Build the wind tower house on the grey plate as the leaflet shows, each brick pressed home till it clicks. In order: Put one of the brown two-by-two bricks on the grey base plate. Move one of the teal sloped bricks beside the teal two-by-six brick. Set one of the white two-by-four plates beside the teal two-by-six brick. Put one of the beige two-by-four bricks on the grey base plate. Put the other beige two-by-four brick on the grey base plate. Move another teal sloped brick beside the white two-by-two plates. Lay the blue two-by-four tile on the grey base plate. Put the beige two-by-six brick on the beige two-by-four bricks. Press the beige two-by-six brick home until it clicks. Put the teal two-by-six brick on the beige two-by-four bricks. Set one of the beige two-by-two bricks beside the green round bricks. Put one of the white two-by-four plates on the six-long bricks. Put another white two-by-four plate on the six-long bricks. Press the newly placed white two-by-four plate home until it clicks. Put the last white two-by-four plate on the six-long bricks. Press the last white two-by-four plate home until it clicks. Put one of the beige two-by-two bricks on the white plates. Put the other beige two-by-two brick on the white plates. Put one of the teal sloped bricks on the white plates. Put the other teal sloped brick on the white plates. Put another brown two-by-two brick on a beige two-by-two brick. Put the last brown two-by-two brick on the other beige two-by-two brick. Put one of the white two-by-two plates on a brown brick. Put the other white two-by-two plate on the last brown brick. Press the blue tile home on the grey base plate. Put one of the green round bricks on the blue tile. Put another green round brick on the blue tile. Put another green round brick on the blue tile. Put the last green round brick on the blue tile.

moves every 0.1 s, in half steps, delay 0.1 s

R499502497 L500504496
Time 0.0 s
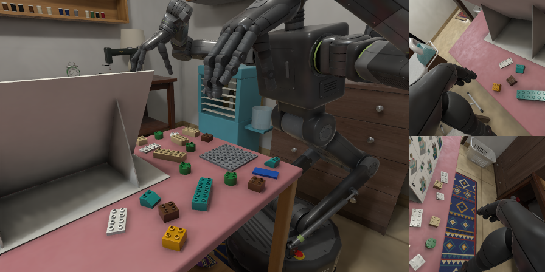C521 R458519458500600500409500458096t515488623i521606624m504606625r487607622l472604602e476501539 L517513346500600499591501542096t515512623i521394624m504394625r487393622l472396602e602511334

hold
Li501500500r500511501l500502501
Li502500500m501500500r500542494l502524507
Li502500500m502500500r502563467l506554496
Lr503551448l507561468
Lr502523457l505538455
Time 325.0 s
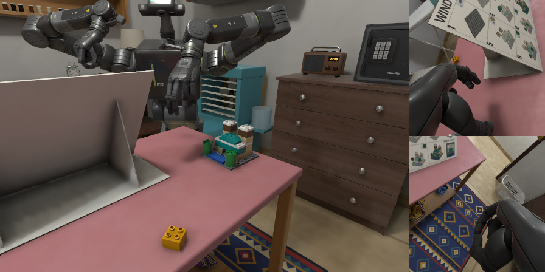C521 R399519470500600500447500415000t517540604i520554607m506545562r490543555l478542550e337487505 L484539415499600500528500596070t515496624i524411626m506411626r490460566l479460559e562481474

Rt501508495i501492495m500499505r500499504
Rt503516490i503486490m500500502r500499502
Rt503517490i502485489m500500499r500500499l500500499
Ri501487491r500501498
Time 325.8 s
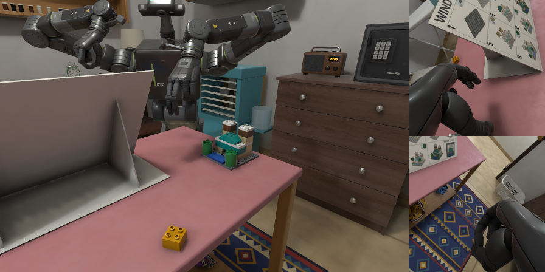C521 R399519470500600500447500415000t516542604i519552606m506545564r490543557l478542551e337487505 L484539415499600500528500596070t515496624i524411626m506411626r490460566l479460559e562481474

Rt504513489
hold
Ri504489491
Rt503512490
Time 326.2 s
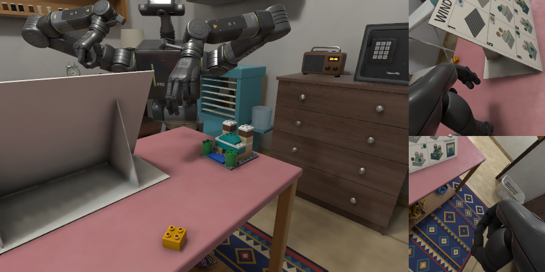C521 R399519470500600500447500415000t516542603i519552605m506545563r490543556l478542551e337487505 L484539415499600500528500596070t515496624i524411626m506411626r490460566l479460559e562481474

hold
Ri504490491
Ri504490492
Rt503511491
Ri504491492
hold
hold
Rt503510491i504491493
hold
Ri504492493
Rt503510492
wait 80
Ri503492494
hold
hold
hold
hold
hold
hold
hold
hold
hold
hold
hold
hold
hold
hold
hold
hold
hold
hold
hold
hold
hold
hold
hold
hold
hold
hold
hold
hold
hold
hold
hold
hold
hold
hold
hold
hold
hold
hold
hold
Ri503492494
done
